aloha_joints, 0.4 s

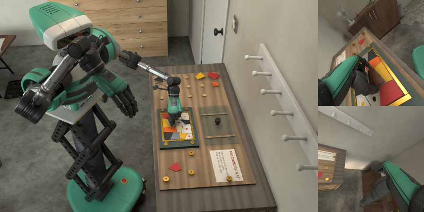R joints 124 44 -71 66 -99 104 -160, 508 -306 640, 0 0 -100, 100 0 0, 96, tips 15 -12 123, 21 106 124, 4 106 125, -13 107 122, -28 104 102. L joints 6 45 -13 103 72 -69 -48, 414 243 57, -1 1 -100, -46 89 1, 37, tips 15 -10 124, 15 -82 125, 6 -43 71, -10 -41 64, -21 -39 57. Torso joints 389. Base. Camera 1012 -924 1319, -38 65 -66, 88 47 -4
[0.101, 0.792, -0.228, 1.793, 1.254, -1.206, -0.838, 0.39, 0.015, -0.010, 0.124, 0.015, -0.082, 0.125, 0.006, -0.043, 0.071, -0.010, -0.041, 0.064, -0.021, -0.039, 0.057, 2.171, 0.766, -1.240, 1.147, -1.735, 1.817, -2.789, 1.00, 0.015, -0.012, 0.123, 0.021, 0.106, 0.124, 0.004, 0.106, 0.125, -0.013, 0.107, 0.122, -0.028, 0.104, 0.102, 0.389, 0.000, 0.000, 0.000]

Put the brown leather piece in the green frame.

[0.082, 0.789, -0.222, 1.800, 1.234, -1.180, -0.820, 0.36, 0.015, -0.012, 0.124, 0.015, -0.080, 0.125, 0.006, -0.043, 0.071, -0.010, -0.041, 0.064, -0.021, -0.039, 0.057, 2.171, 0.766, -1.240, 1.148, -1.735, 1.817, -2.788, 1.00, 0.015, -0.012, 0.123, 0.021, 0.106, 0.124, 0.004, 0.106, 0.125, -0.013, 0.107, 0.122, -0.028, 0.104, 0.102, 0.389, 0.000, 0.000, 0.000]
